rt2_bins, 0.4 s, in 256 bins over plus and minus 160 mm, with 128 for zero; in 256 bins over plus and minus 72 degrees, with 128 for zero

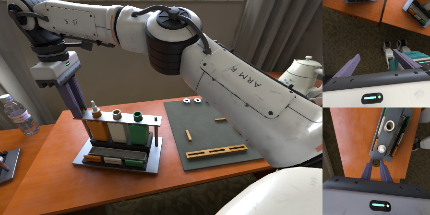R 578 -27 153, 0 -1 -100, -86 51 0, 26. L 281 301 366, 0 0 -100, 0 -100 0, 128. Base. Head -34 37. Camera 142 -49 432, 66 -44 -61, -56 -83 0

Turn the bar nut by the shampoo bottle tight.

0 128 128 128 128 128 127 174 128 128 128 128 128 128 0 128 128 128 128 128
